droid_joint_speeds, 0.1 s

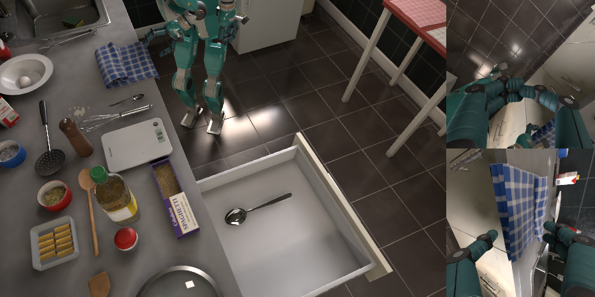R joints 140 5 -113 105 98 -97 167, 388 -28 959, 53 -66 -53, 34 -41 85, 76, tips 0 -47 146, 12 46 147, -12 46 147. L joints 88 91 -50 129 -71 97 49, 352 277 1037, 0 1 -100, 97 -23 0, 0, tips 0 6 128, 12 -3 130, -12 -3 130. Torso joints 451. Base. Camera 1309 571 1832, -51 -17 -84, -31 95 0

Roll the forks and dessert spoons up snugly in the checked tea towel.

[-0.25, -0.30, -0.17, -0.22, -0.10, 0.00, 0.12, 0.40, 0.000, 0.000, 0.000, 0.000, 0.000, 0.000, 0.000, 0.000, 0.000, 0.00, 0.00, 0.00, -0.01, 0.00, 0.00, 0.00, 1.00, 0.000, 0.000, 0.000, 0.000, 0.000, 0.000, 0.000, 0.000, 0.000, -0.001, 0.000, 0.000, 0.00]
